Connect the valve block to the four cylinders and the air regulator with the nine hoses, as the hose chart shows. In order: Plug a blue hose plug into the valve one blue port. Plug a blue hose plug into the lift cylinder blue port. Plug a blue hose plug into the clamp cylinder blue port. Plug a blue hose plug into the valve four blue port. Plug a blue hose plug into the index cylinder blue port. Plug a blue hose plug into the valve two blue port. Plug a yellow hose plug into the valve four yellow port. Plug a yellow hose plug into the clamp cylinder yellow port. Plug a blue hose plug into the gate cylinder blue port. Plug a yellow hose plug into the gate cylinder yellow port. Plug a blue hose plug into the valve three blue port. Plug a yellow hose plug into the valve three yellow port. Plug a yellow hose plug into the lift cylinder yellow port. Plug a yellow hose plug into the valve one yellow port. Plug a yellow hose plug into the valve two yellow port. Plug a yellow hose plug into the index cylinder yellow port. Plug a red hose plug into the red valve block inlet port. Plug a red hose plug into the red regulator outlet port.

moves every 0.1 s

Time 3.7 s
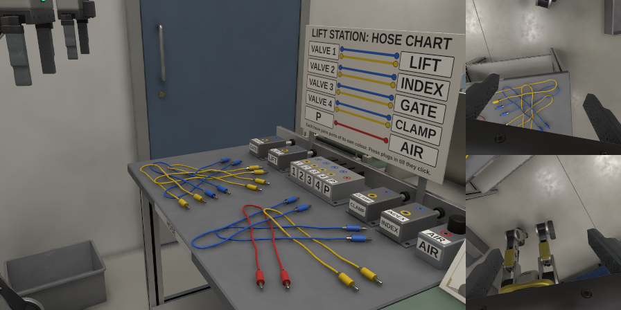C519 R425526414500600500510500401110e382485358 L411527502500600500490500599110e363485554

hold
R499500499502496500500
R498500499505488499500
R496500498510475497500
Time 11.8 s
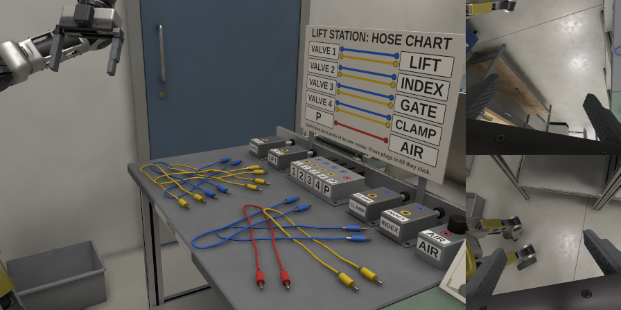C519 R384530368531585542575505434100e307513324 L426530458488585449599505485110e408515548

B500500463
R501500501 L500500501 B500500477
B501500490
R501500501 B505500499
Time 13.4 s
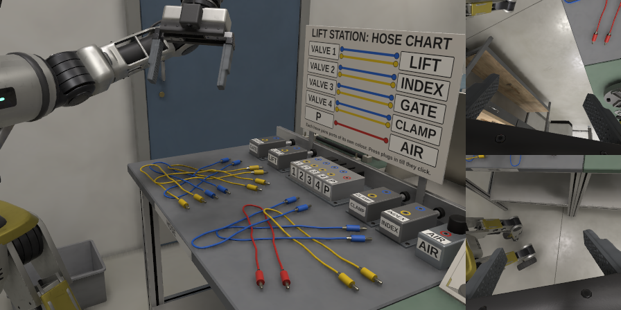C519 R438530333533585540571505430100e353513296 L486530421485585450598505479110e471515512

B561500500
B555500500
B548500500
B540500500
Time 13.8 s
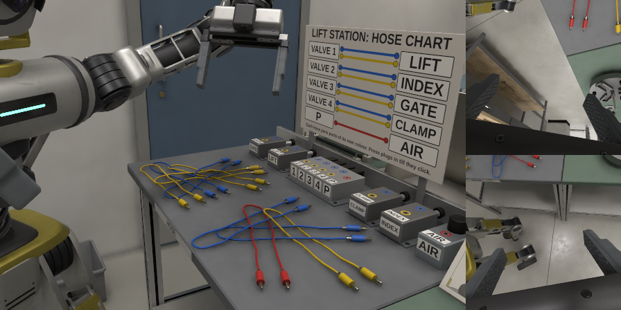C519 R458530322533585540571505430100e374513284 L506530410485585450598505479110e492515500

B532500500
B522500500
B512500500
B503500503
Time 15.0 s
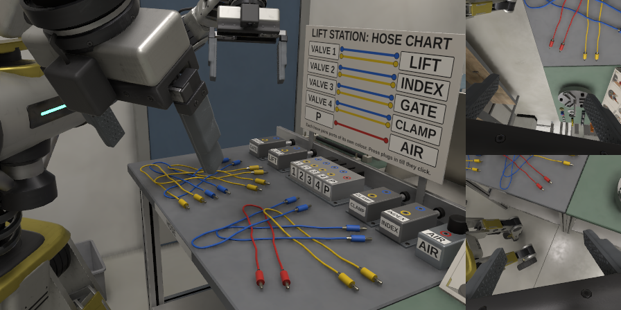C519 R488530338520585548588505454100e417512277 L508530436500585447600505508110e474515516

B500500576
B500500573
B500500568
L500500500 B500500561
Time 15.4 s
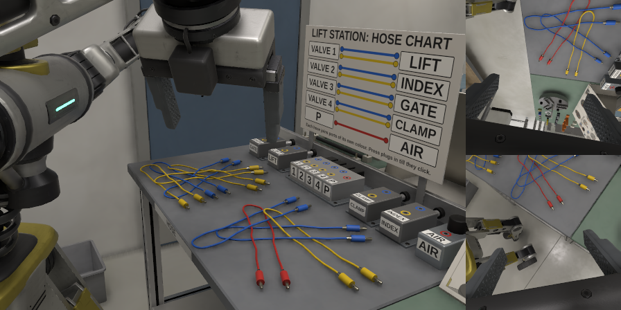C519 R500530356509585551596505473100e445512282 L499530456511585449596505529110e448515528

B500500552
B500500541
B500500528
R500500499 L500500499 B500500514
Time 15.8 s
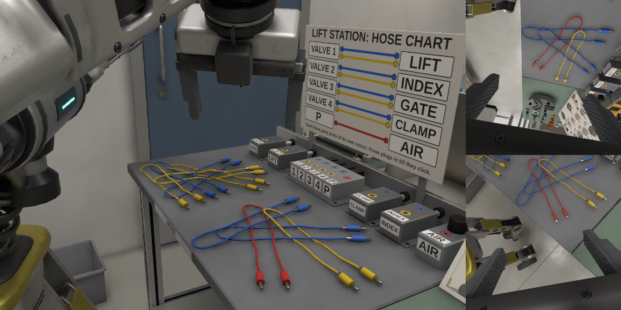C519 R505530367504585552599505484100e460512287 L493530466517585450592505539110e432515532

R500500498 L501500498
hold
hold
hold
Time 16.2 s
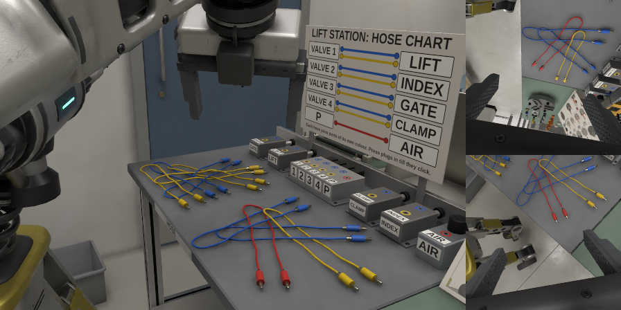C519 R505530366504585552599505484100e461513287 L493530465517585450592505539110e432515532

L500500501500500500460
L500502503501497501460
L500505509502493503460
L500513523504482507460
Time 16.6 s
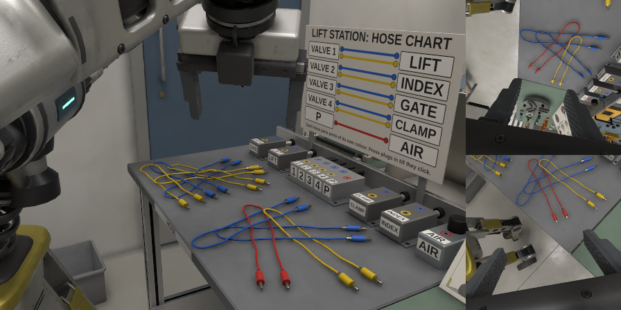C519 R505530366504585552599505484100e461513287 L493531468518587453588507547042e431515532

L501522537507471511500
L501531548508462513500
L501537554509456512500
L501541557509453510500
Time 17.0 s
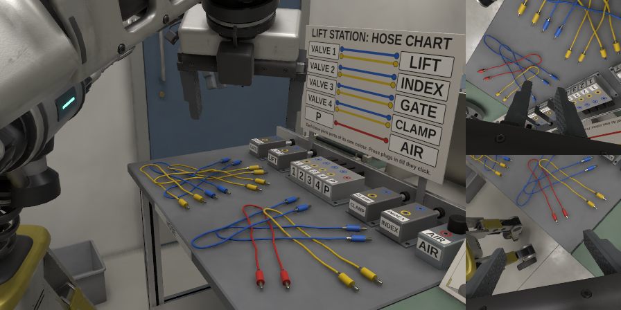C519 R505530366504585552599505484100e461513287 L493545489522594476546511588030e425521534

L500542557509452507500
L501542557509451503500
L500542557509451500500
L500541557508451497500
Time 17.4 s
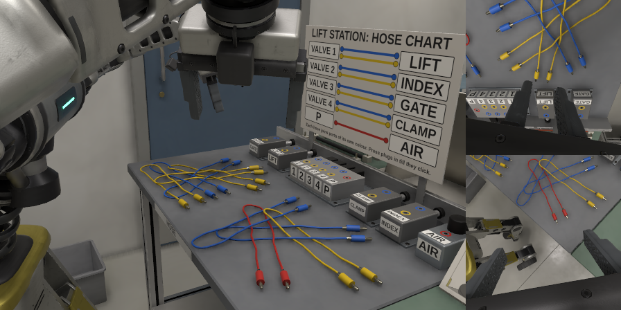C519 R505530366504585552599505484100e461513287 L494563513525597506475501597030e416529536

L501540556507452494500
L501540550507458492500
L500541541506467491500
L500540525504479493500
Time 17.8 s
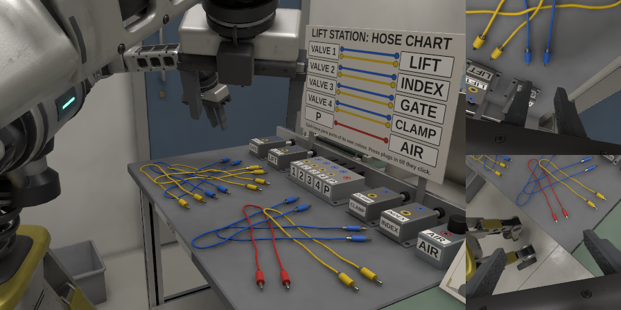C519 R505530366504585552599505484100e461513287 L493581533526592529427499568030e410534536

L500538512502490496500
L501532504
L500525501
L500515499500500500500
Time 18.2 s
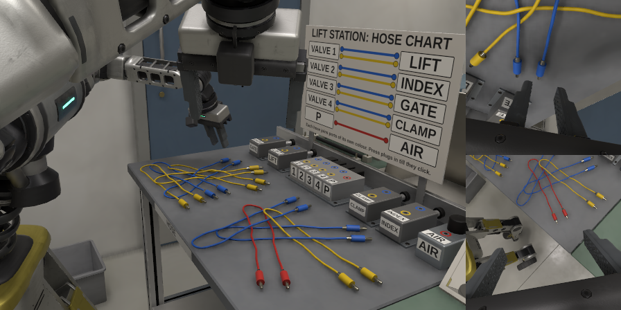C519 R505530366504585552599505484100e461513287 L494593535526591531423500564030e410535536

L500507499
L501503500
hold
L500500500
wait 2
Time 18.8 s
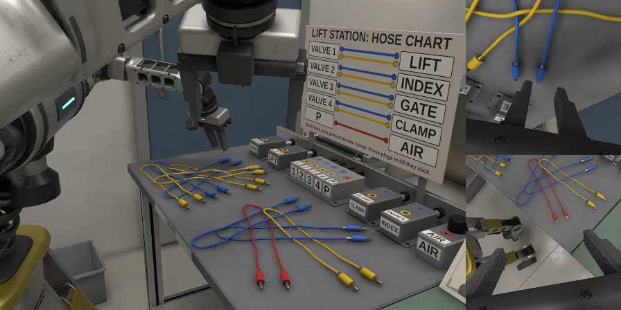C519 R505530366504585552599505484100e461513287 L494595535526591531423500564030e410535536

hold
L502500500500499500500
L504502500
L505508500500499500500
L506515500500499500500
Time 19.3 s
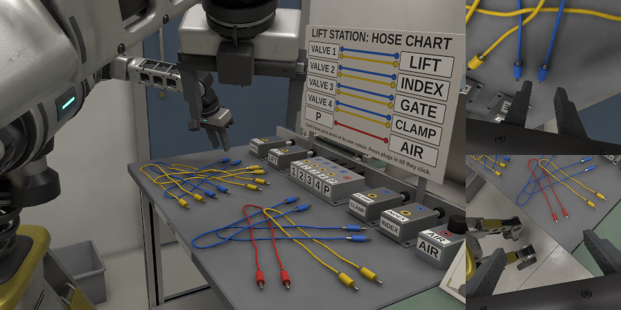C519 R505530366504585552599505484100e461513287 L495596535526591532423500563030e412535536

L505519502
L503519503
L502516502
L501512501
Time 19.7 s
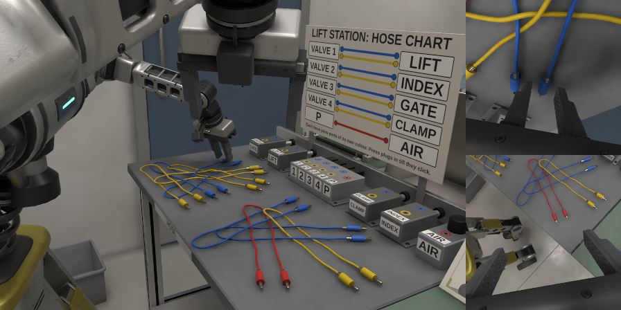C519 R505530366504585552599505484100e461513287 L497604536525591532422500563030e415535536

L500506500
hold
hold
L500500500500500500470
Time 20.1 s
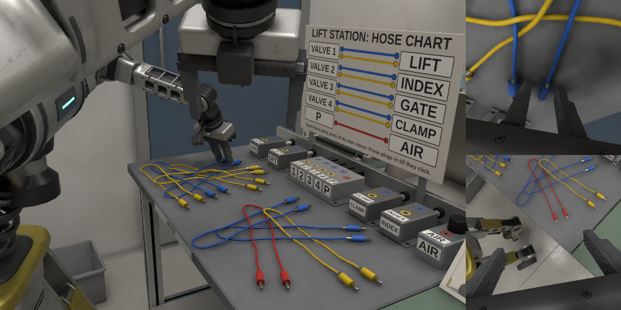C519 R505530366504585552599505484100e461513287 L497605536525591532422500563030e416535536

hold
hold
hold
hold
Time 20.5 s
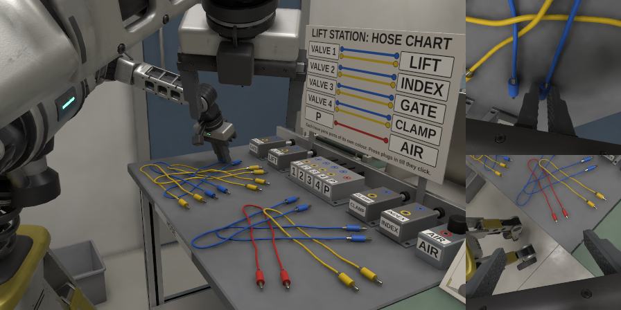C519 R505530366504585552599505484100e461513287 L497605536525591532422500563012e416535536

hold
hold
L500491500
L500481500
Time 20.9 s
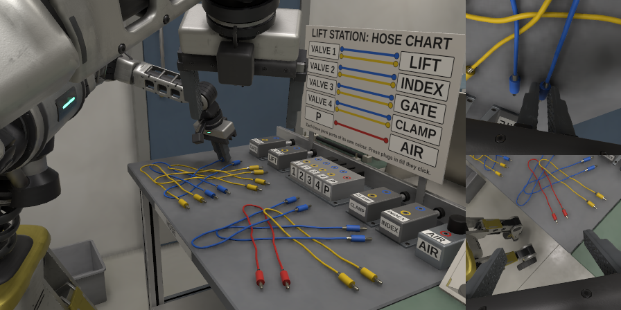C519 R505530366504585552599505484100e461513287 L497603536525591532422500563012e415535536

L500470500
L500463500
L501460500501504500500
L503464499503509501500
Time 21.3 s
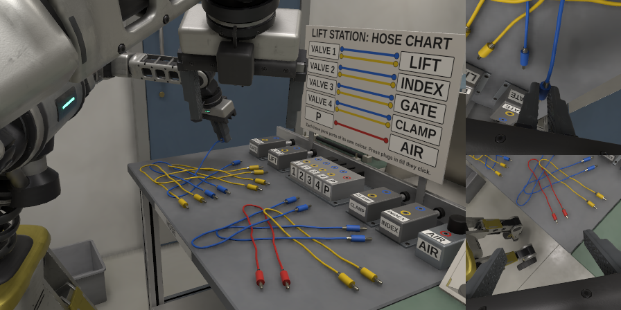C519 R505530366504585552599505484100e461513287 L497587535527591531425499566012e413534536

L507477497505517503500
L512490495508525504500
L519497493513534504500
L524499490516541505500
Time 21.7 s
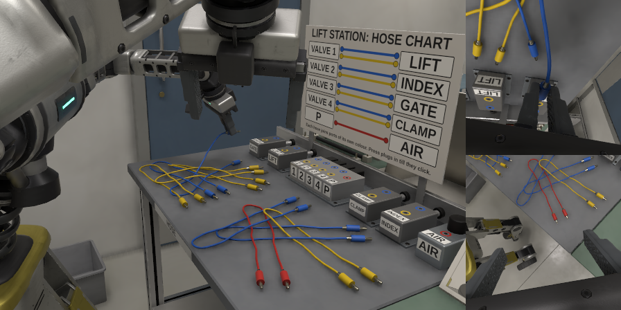C519 R505530366504585552599505484100e461513287 L503583533535588532458484590012e414534536

L529499488520546506500
L532499487522547507500
Re500500500 L533498487524547507500e520493499
L533498486526546506500e519492498
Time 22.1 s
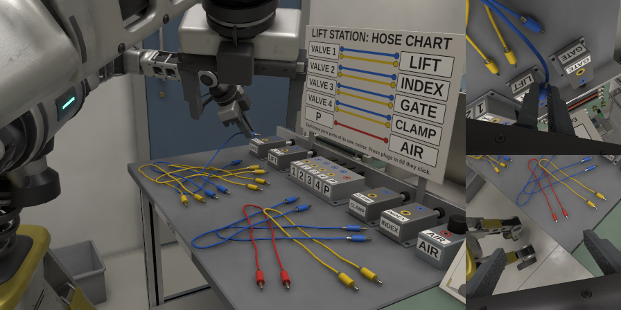C519 R505530366504585552599505484100e461513287 L517582527548582532525452584012e422532536

L533498486528545506500e521493497
L532499486529544506500
L532498486531543506500
L532498486533542506500
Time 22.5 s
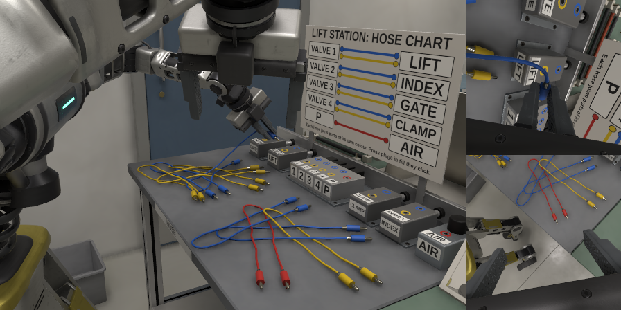C519 R505530366504585552599505484100e461513287 L531582521562573530568432525012e431530534

L532498486535540506500
L532498486536539505500e524491492
L532498486537538505500e524490491
L532497486538536505500
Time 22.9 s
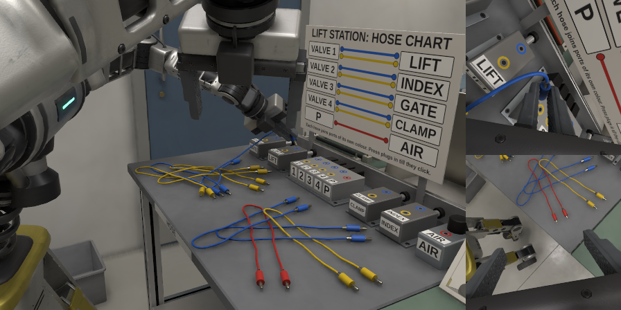C519 R505530366504585552599505484100e461513287 L545581515573562528566445449012e441526531

L531498486539533505500
L530497487538530503500e522500490
L525498489532525503500e518501491
L519500491526519502500
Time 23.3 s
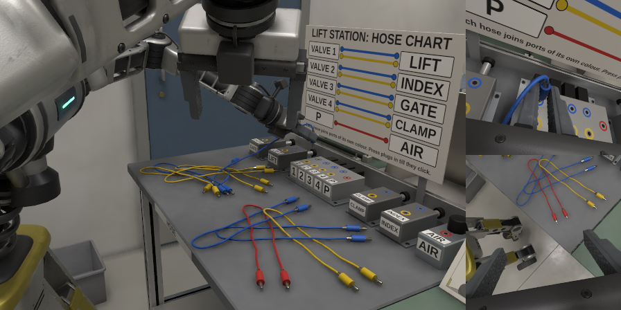C519 R505530366504585552599505484100e461512287 L556580510581552526538486409012e451525527

L513502494518512501500
L508505496510507501500
L504507499505504500500
L501507499
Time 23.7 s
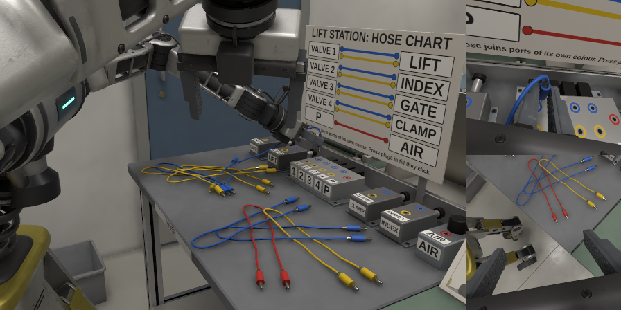C519 R505530366504585552599505484100e461513287 L559583509584549525528500404012e455526524

L500507500500500500500
L500507500
L500506500
L500503500
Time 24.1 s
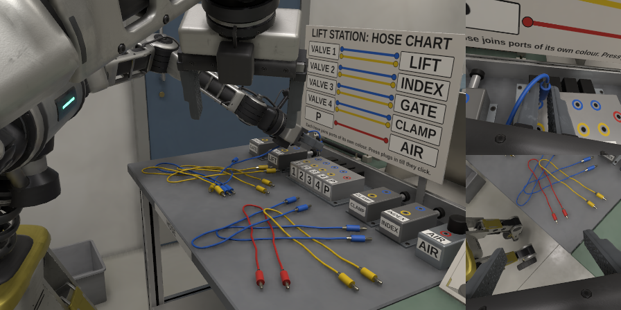C519 R505530366504585552599505484100e461513287 L559585509583549525529500404012e455527524

L500501501
hold
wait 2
L500501500
L500503501
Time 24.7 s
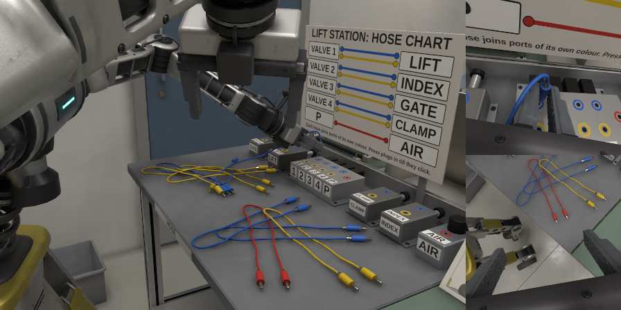C519 R505530366504585552599505484100e461513287 L559585509583549525529500404012e455527524

L501504501501500499500
L500505501
L500506500
L500506500
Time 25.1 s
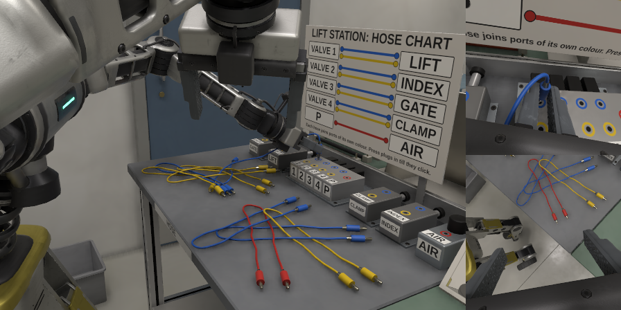C519 R505530366504585552599505484100e461513287 L560587509584548526529500404012e456529524

L500505500
L500505500
L500507500
L500508500500500501500
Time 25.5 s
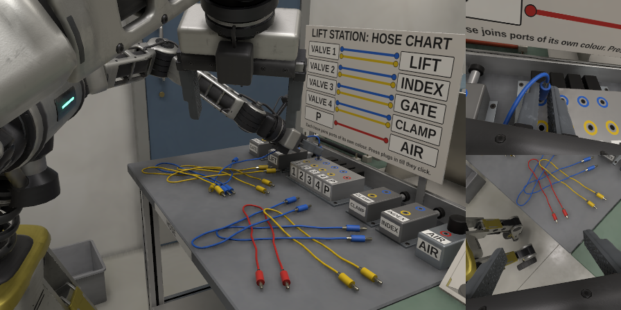C519 R505530366504585552599505484100e461513287 L559589509584548526529500404012e456530524

L500510500
L500511500499500502500
L499510500
L499512500499500503500
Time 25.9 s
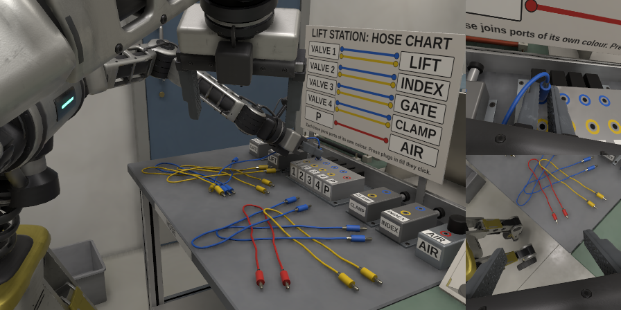C519 R505530366504585552599505484100e461513287 L559590509584548526529500404012e456531524

L499514500
L498516500
L498518500499500504500
L498519500
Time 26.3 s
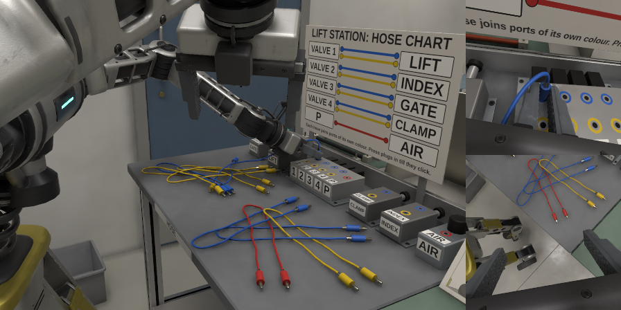C519 R505530366504585552599505484100e461513287 L560592509584548526529500404012e457532524

L501501501500500500500
hold
hold
hold
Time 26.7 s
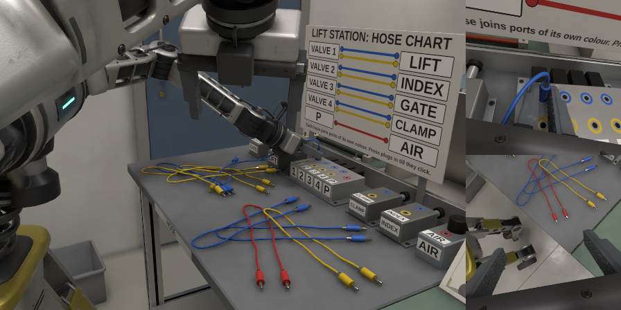C519 R505530366504585552599505484100e461513287 L560592509584548526529500404012e456532524

hold
hold
L500500500
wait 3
L500501500500500500510
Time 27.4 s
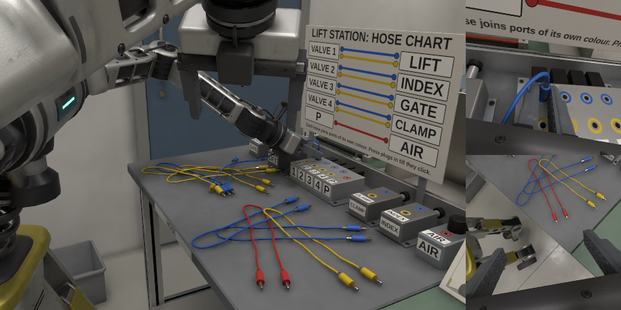C519 R505530366504585552599505484100e461513287 L560592509584548526529500404012e456532524

L500501500500500500509
hold
hold
L500499500
L496497499
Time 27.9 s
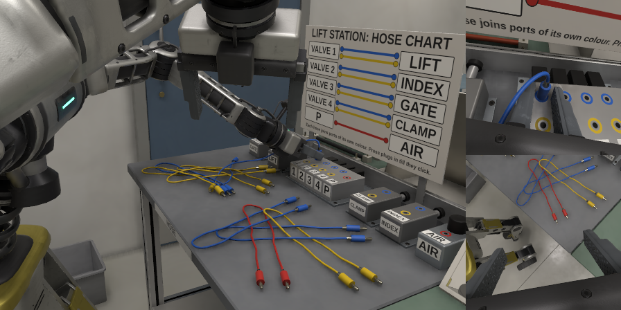C519 R505530366504585552599505484100e461513287 L559592509584548526529500404022e456532524

L490494497
L482485495
L477476493
L475469492
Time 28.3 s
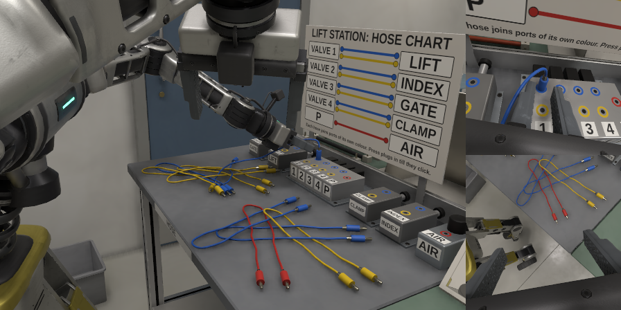C519 R505530366504585552599505484100e461513287 L551584507584548526529500404021e451529527

L477466493
L483470496498499500500
L490478499495497500500
L494488502490493499500
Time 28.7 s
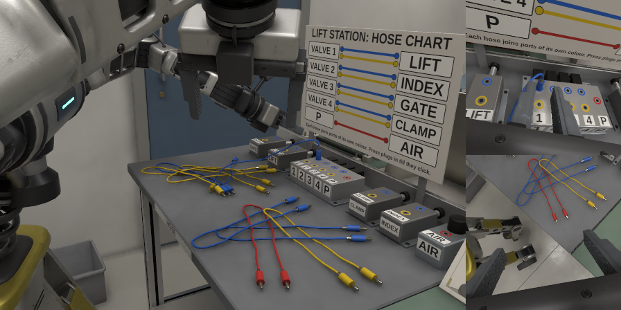C519 R505530366504585552599505484100e461513287 L545572505583549526532495405021e442525530

L493496504484488499509
L490501508476482498500
L486502510470476497500
L483502511466470495500e492502503
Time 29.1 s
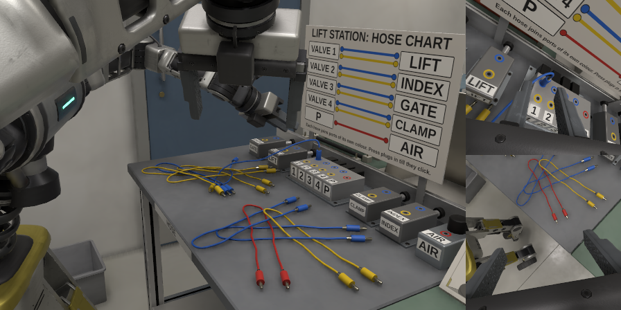C519 R505530366504585552599505484100e461513287 L540573509577556530557461427030e439527532

L482502512464467494500e491500503
L482502513463464493500
L481502513464462493500
L481502513465460492500
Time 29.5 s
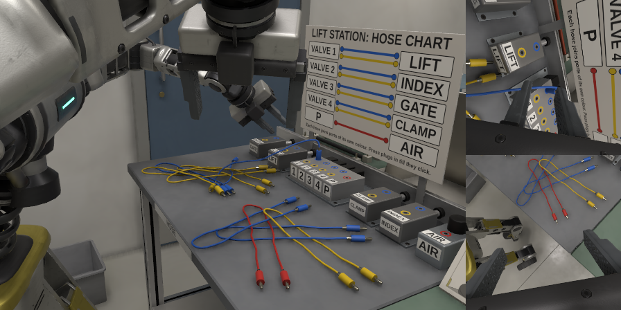C519 R505530366504585552599505484100e461513287 L532573514565567536573432495030e436528533

L481502513467459491500
L481502513469458491500
L481502513471457490500
L481501512473456489500
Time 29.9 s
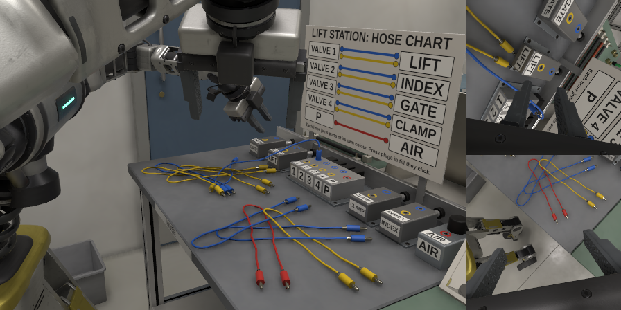C519 R505530366504585552599505484100e461513287 L523574520552576540543437564030e433529534

L480501512474455489500e495499501
L480501513476454489500e495497501
L481501513478453488500
L481502512481452488500
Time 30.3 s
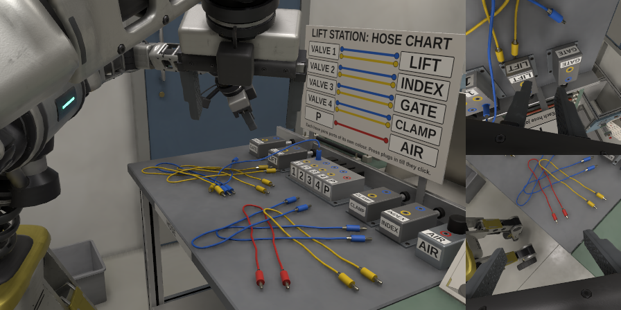C519 R505530366504585552599505484100e461513287 L515575525537582543477463590030e431529534

R500500500 L480501512483452488500
L481500512485452488500
L482501511487454488500
L484501510491460489500
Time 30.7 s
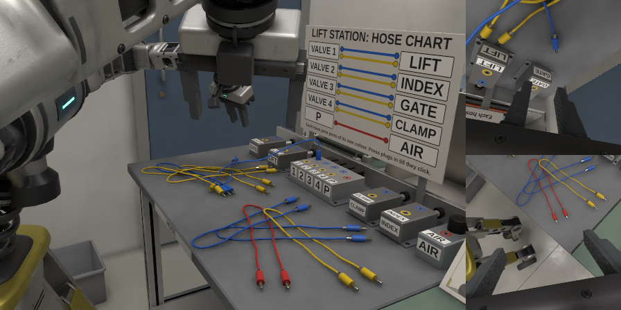C519 R505530366504585552599505484100e461513287 L507575530521587545420489558030e430530535

L486502508493467491500
L491510506495476494500
L494521504497484496500e498501500
L497532502499492498500
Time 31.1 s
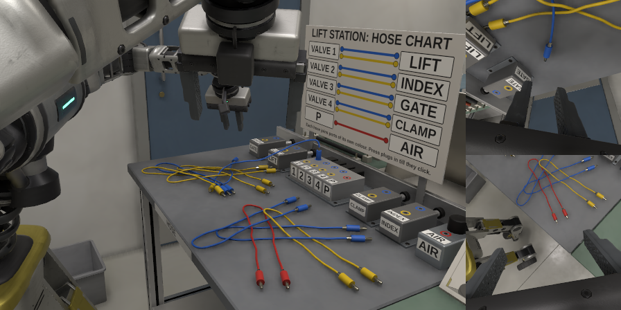C519 R505530366504585552599505484100e461513287 L503581532514588545405499530030e429531535

L499536500500497499500
L499534500
L500527500
L500515500
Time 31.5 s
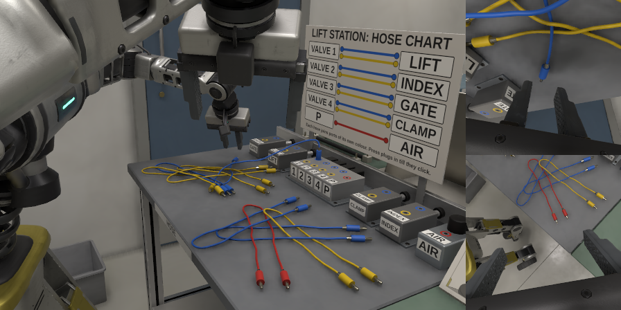C519 R505530366504585552599505484100e461513287 L503594532513588545404500529030e430534535

L500505500
hold
hold
L501500501
L502502503500501500500
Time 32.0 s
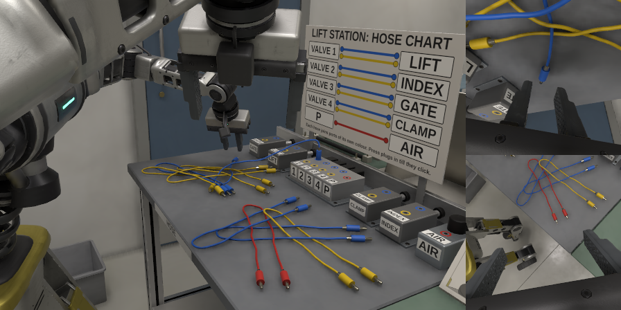C519 R505530366504585552599505484100e461513287 L503595533514588545404500529030e430534535

L502509505500502500500
L502515507
L503519507
L503520507
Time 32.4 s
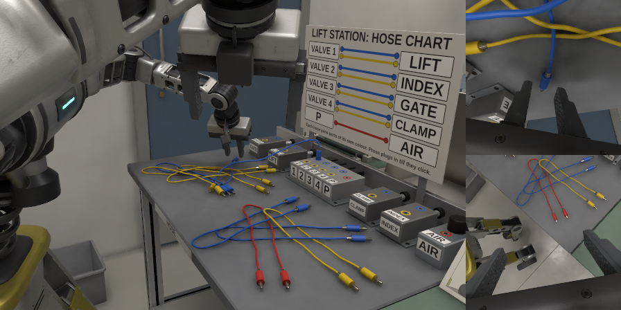C519 R505530366504585552599505484100e461513287 L504601535514588545405500531030e430535535

L501517504
L500512502
L500506500
hold
